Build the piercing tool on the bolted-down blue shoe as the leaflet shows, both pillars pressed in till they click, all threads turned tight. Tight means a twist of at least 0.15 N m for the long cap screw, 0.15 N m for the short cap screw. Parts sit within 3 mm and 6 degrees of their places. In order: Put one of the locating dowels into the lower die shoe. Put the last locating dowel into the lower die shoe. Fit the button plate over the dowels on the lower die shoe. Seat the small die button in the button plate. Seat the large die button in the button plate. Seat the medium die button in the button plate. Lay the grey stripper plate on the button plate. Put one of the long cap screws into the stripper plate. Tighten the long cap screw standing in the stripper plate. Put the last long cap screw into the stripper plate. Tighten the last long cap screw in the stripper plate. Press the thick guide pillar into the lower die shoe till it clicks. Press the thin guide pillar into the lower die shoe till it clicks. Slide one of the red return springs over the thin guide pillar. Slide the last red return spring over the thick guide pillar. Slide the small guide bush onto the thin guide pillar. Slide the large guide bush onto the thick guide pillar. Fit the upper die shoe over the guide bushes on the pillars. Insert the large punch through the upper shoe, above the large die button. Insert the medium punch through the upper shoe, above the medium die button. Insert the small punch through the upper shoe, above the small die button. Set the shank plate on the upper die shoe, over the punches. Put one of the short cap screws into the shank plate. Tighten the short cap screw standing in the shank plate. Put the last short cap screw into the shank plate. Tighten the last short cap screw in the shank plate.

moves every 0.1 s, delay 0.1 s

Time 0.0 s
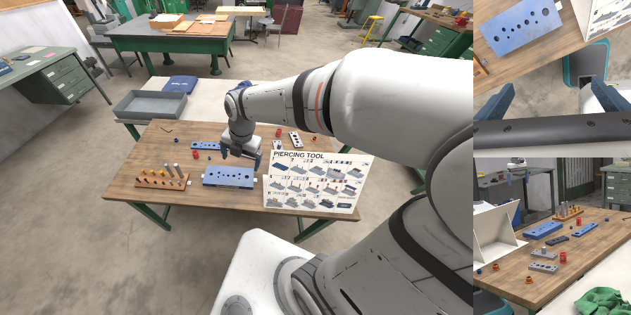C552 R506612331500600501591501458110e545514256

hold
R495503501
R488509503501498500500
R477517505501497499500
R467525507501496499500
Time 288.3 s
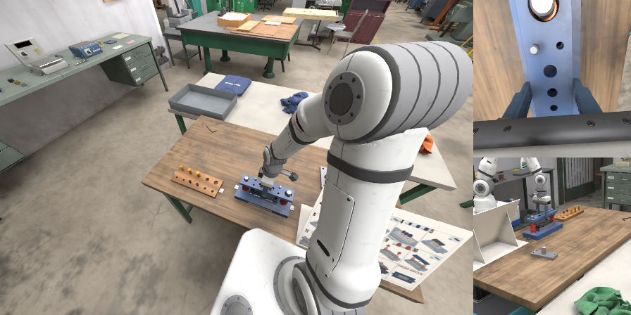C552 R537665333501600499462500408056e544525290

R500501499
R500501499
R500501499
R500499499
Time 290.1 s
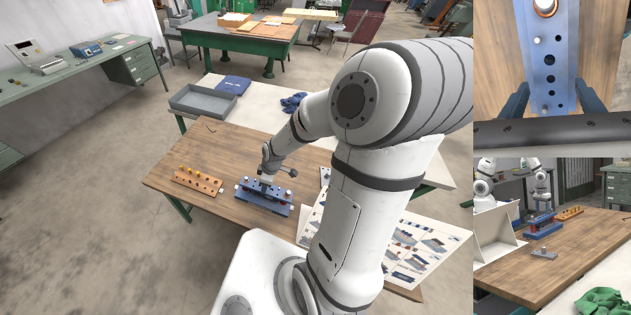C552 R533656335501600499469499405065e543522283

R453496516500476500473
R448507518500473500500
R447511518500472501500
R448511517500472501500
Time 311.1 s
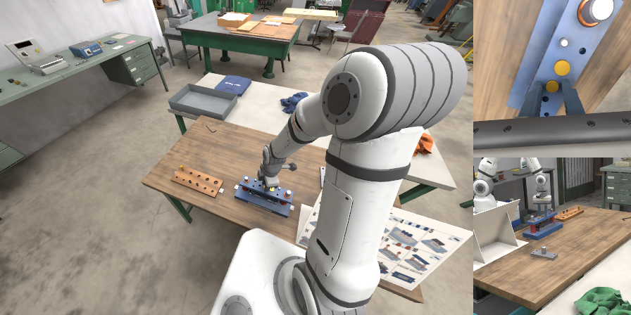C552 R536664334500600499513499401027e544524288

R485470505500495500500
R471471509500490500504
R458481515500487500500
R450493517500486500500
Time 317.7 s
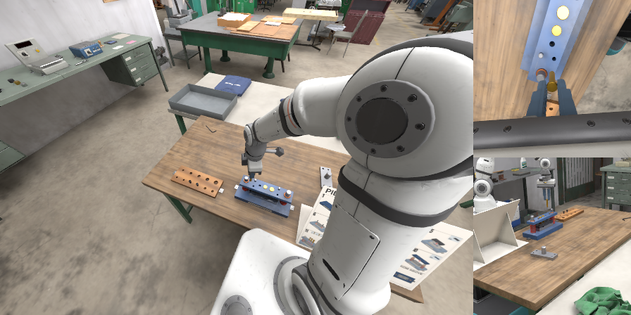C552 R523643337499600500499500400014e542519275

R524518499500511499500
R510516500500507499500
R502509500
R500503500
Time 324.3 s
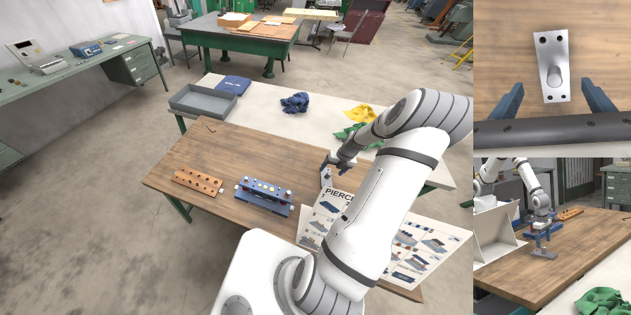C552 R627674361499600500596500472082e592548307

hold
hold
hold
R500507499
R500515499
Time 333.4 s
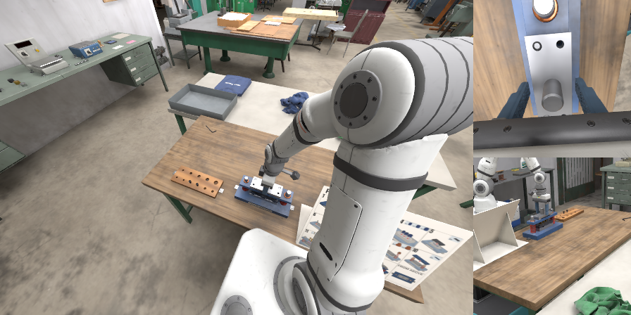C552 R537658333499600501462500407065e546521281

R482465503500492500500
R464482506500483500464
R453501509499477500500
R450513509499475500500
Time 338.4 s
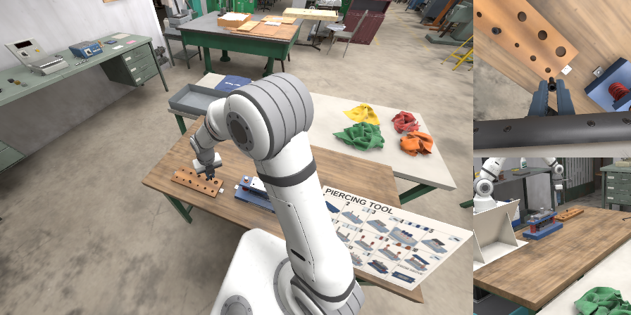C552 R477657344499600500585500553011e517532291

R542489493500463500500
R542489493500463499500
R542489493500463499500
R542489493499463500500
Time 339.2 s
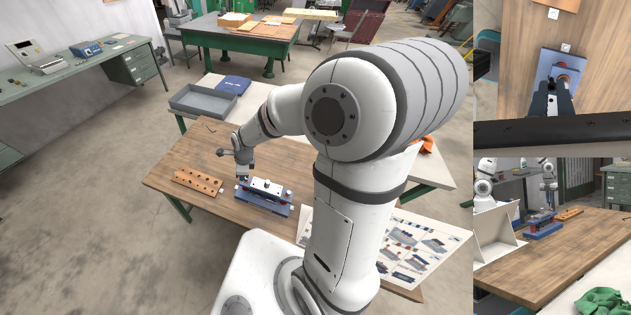C552 R513649338499600500493500600011e538521280

R525504496500476499500
R513506498500485500500
R505505499500493500500
hold
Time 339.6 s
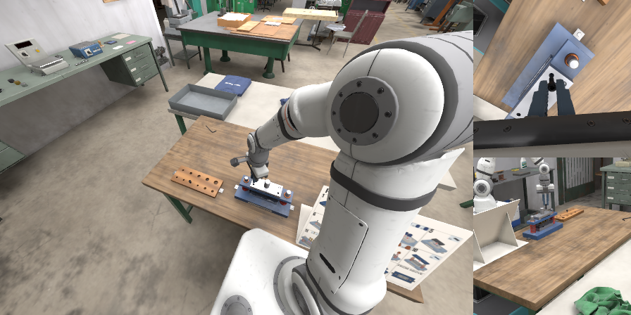C552 R523651336500600500462500593011e540521279

hold
hold
R499501500
R499503500501500500500
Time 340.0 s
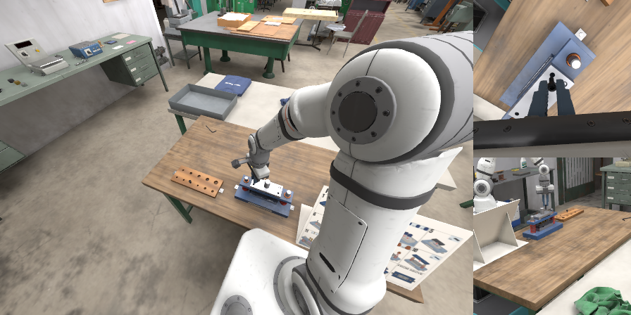C552 R523651336500600500462500592011e540521280

R500505500502500500500
R500506500502500500500
R500505500
R500505500501500500500
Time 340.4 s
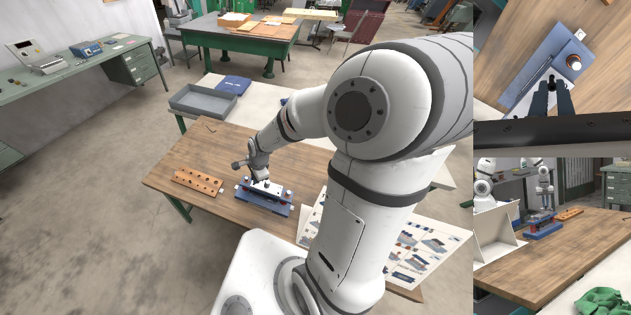C552 R523653336500600502462498592011e540521281

R500506500
R500506500
R500505500
R500505500
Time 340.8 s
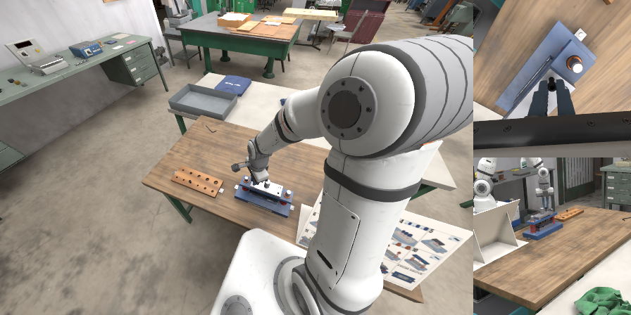C552 R523656336500600503462497592011e539522282

R500506499
R500506499
R500505500
R500504500
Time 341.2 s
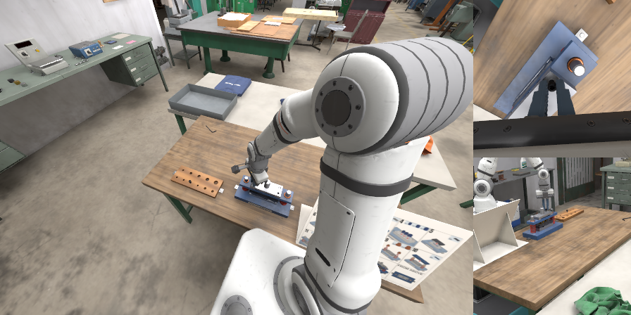C552 R523658336500600503462497592011e538523284

R500500500
hold
hold
hold
hold
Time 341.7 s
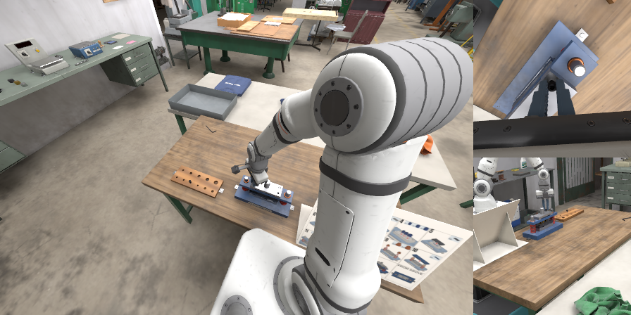C552 R522658336500600503462497592011e538523284

hold
R500500500500522499500
R501500500500545499500
R501500500500555500500
R501500500500555500500
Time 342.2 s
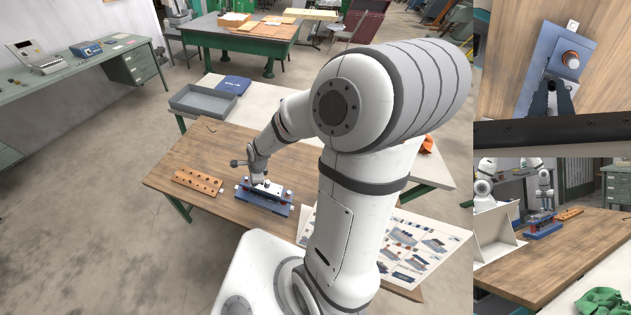C552 R523658336501600502513498599011e538523285

R501500500500555499500
R501500500500556499500
R501500500500556499500
R501500500500556499500
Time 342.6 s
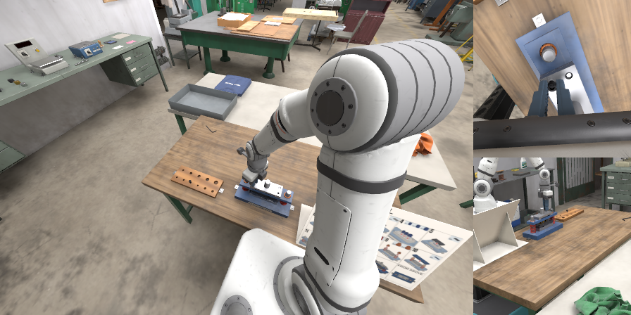C552 R523658336502600500581498558011e538523285

R501500500500555499500
R501500500501555499500
R501500500501556499500
R501500500500556499500
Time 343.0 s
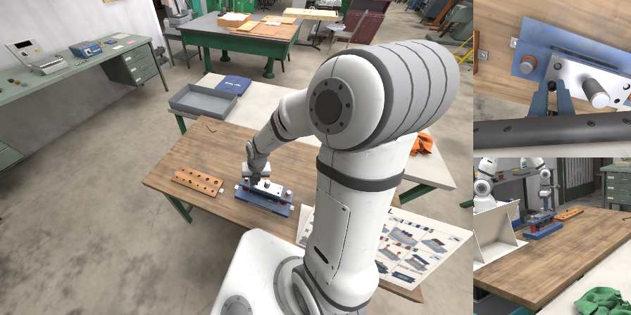C552 R523658336502600498598498480011e538524286

R501500500500555499500
R501500500500555499500
R501500500500556499500
R501500500500556499500
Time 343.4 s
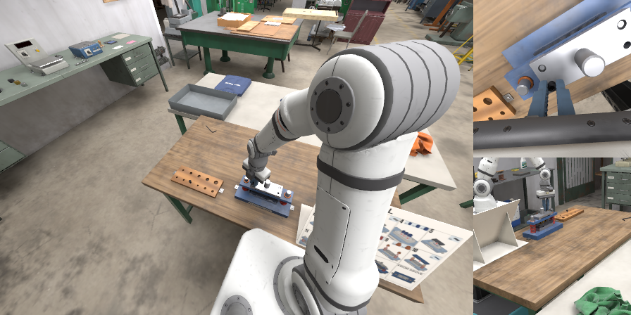C552 R523658336500600497552498415011e538524286

R501500500500556499500
R501500500500556499500
R501500499500555499500
R501500499500555499500
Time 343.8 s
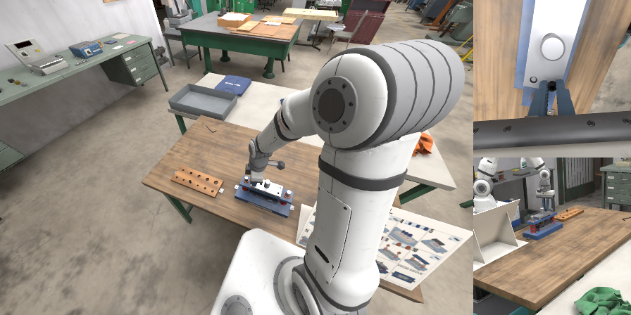C552 R523658336498600498473498404011e539524286

R501500499500556499500
R501500499500552499500
R501499499500533500500
R501498499
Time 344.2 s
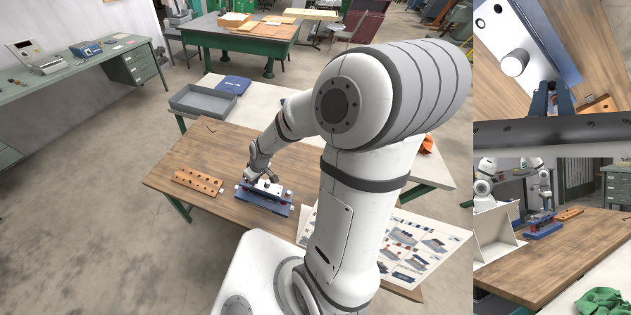C552 R523658336497600500418497443011e539523285

hold
hold
R500500500500500500500
hold
hold
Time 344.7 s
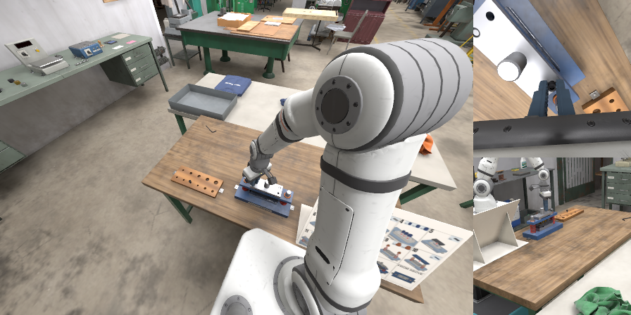C552 R523658336497600500417497444011e539523285

hold
R500500500500500500510
hold
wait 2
R500500500500491499500
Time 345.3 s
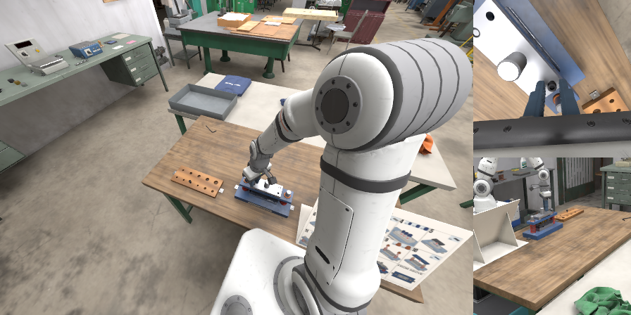C552 R523659336497600500417497444021e539523285

R500500500500468498500
R500500500501449497500
R500500500501443499500
R500500500500442500500
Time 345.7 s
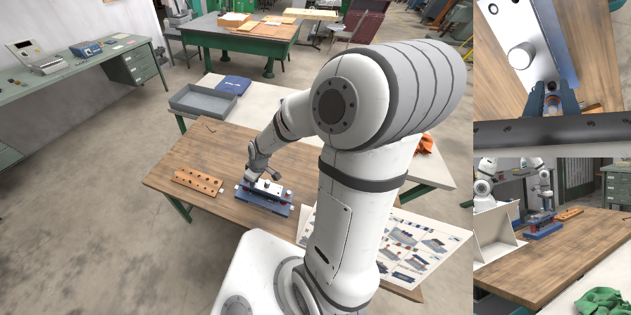C552 R523659336500600500456500410021e538523285

R501500500500441500500
R500500500500441500500
R500499500499441501500
R500499500499441501500
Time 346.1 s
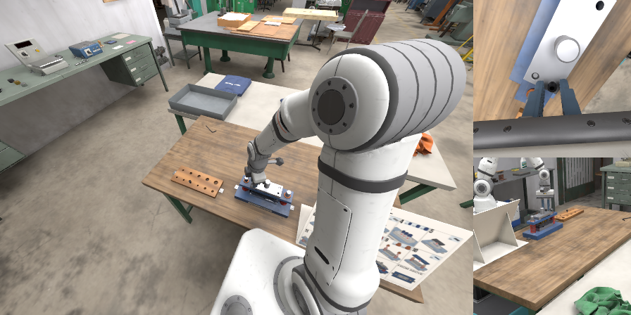C552 R523659336500600500540500408021e538523286

R500500500500441500500
R500500500500441500500
R500500500500442501500
R500500500500442501500
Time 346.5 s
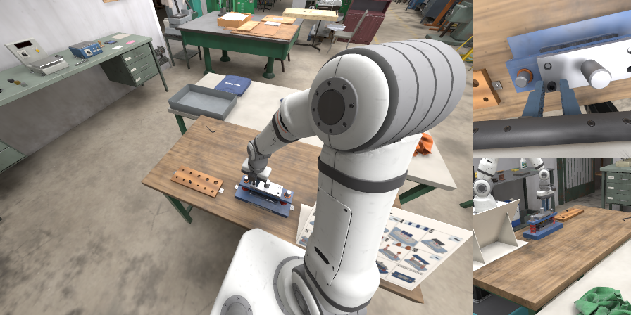C552 R523658336500600500596500471021e538523286

R500500500500441500500
R500500500500441500500
R500500500500441500500
R500500500500441500500
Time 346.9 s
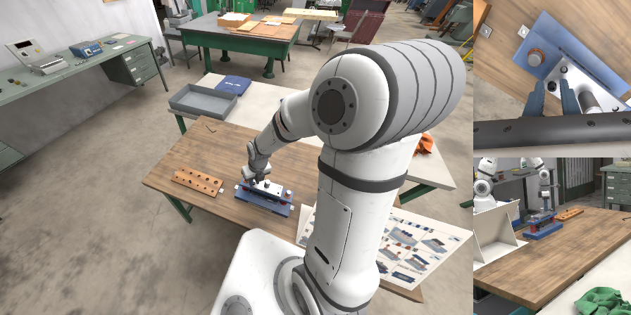C552 R523659336500600500584500554021e538523286

R500499500499441500500
R500500500499441500500
R500500500500441501500
R500500500500441501500
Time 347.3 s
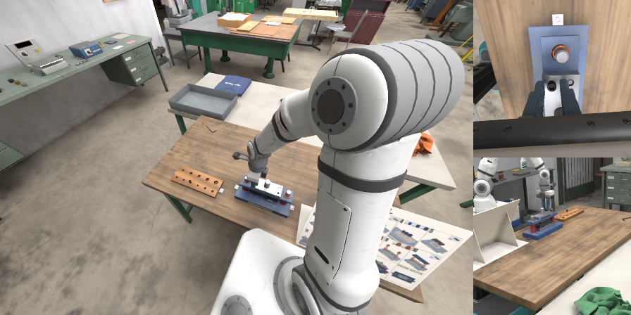C552 R523659336500600500512500599021e538524286

R500499500500442500500
R500500500500442500500
R500500500500441501500
R500500500500441501500
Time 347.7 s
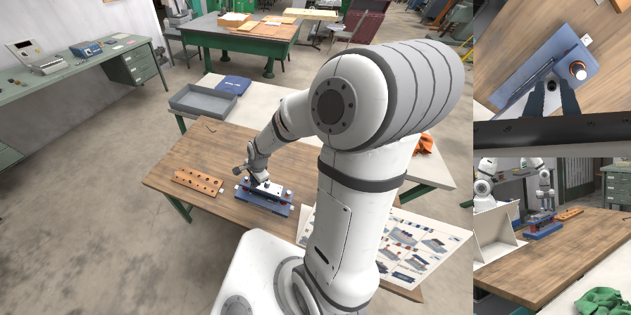C552 R523659336500600500432500574021e538523286

R500500500500441500500
R500500500500450500479
R500500500500472500500
hold
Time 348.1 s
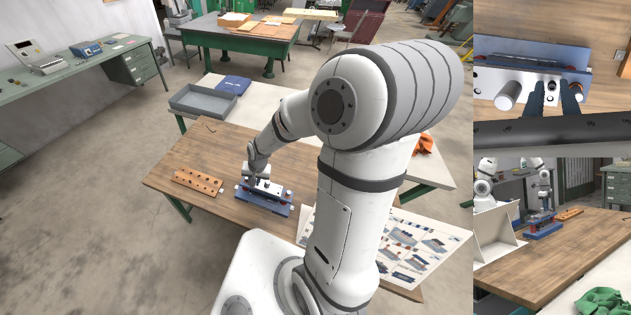C552 R523659336500600500400500506017e538524286

hold
hold
hold
R500499500500509500500
R500499500500532500500
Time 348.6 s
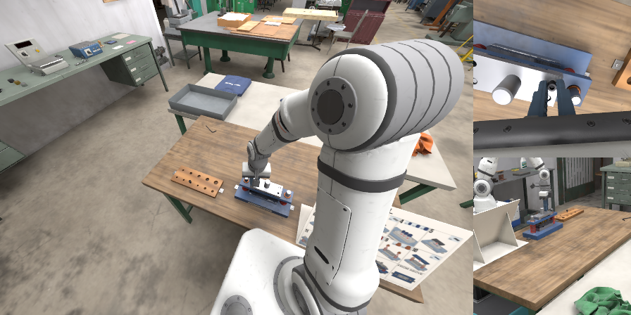C552 R523659336500600500400500505012e538524286

R500499500500551500500
R500499500500559500500
R500499500500560500500
R500499500500560499500
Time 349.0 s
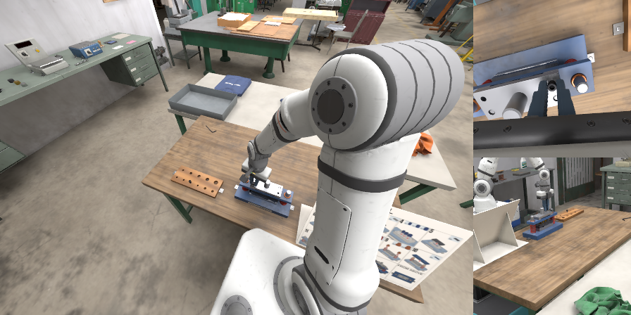C552 R523659336500600500429500571012e538524286

R500499500500560499500
R500500500500560499500
R500500500500560500500
R500500500500560499500
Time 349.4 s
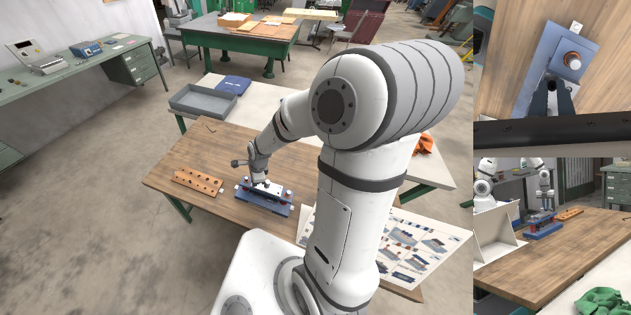C552 R523659336500600500510500600012e538524286

R500500500500560499500
R500500501501560499500
R500500501501560500500
R500500501501560500500
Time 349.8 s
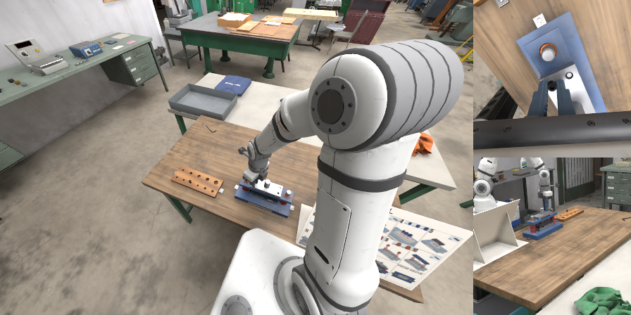C552 R523659336500600500583500555012e538524286

R500500501500560499500
R500500501500560499500
R500500501501560499500
R500500501501560499500
